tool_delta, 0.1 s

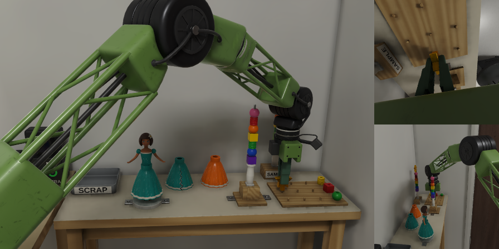R 279 437 923, 0 100 0, 6 0 -100, 11. Base. Camera 465, 0 27 96, 100 -1 0

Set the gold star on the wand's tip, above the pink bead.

R489487471500500497489 B500500500
